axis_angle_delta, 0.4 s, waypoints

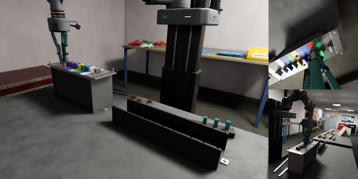R 585 -373 227, 0 0 -100, 25 -97 0, 14. Base. Camera 1069 476 408, -74 -57 -36, -62 79 2

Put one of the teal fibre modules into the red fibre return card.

position: 0.0 0.0 -1.3; gripper: 0.4
base: 0.0 0.0 0.0
